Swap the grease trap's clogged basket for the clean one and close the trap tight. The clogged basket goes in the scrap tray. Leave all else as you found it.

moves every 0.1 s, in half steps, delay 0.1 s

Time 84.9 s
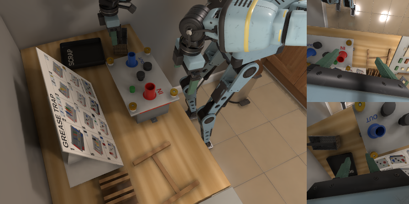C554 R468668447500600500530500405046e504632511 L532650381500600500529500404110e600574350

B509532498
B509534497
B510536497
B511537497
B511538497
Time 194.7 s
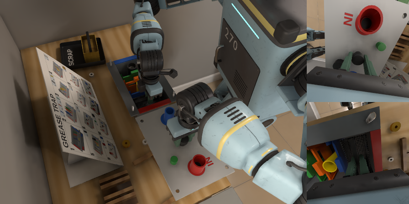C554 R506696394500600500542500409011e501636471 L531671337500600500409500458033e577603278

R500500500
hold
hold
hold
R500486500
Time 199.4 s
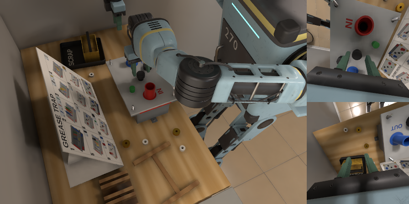C554 R472671474500600500534500406040e523619534 L496671410500600500408499461046e532605340

R536568541500514500500 L510480385500512498500e527482395
R537570543500516500500 L510500375500514498500e535498392
R536570541500516500500 L513522377500516498500e540510397
R532564538500516500500 L512542383500516500500e541520407
R527558533500516500500 L511560393500514500500e541530419
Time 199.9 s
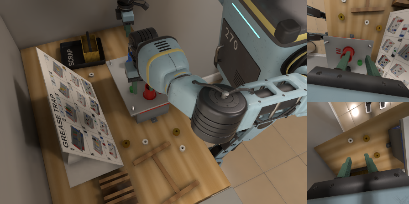C554 R481689485500600500521500402040e533622542 L500670379500600500404500473046e541605312

R522552527500516500500 L508574404500514500500e537538434
R517544522500514500500 L507582422498516500500e530540453
R514538516500512500500 L504586445498516500500e518544473
R508530513500512500500 L503582465500514500500e510540486
R505524507500512500500 L503572481500512500500
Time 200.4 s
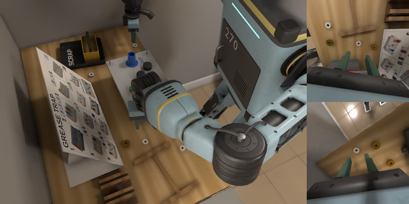C554 R486701491500600500508500400040e537624545 L502691358500600500401500487046e548616301

R503514504500508500500 L501556490500512500500
R500506500 L499540496500512500500
L500526500500508500500
R500500500
L500502500
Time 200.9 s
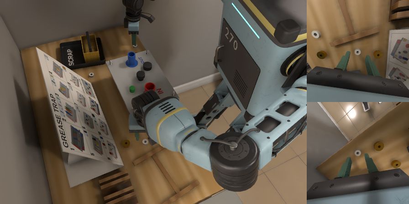C554 R487704492500600500503500400040e537624544 L502703356500600500400500497046e548621301

hold
hold
R504514499 L500514500
R508528499 L500528500
R506540499 L500540502
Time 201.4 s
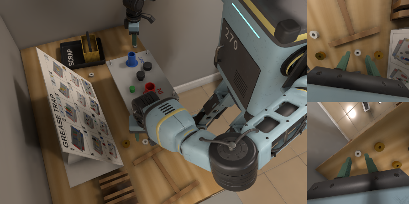C554 R488707492500600500503500400040e537625544 L502706356500600500400500496046e548623302

R502538500 L498540502
R500526500 L500526502
L500508500
R500500500
hold
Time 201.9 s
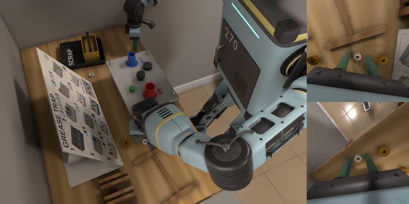C554 R488713492500600500503500400040e537627543 L502712356500600500400500497046e548626303

hold
hold
R500500500500500500477 L500500500500500500472
hold
hold
hold
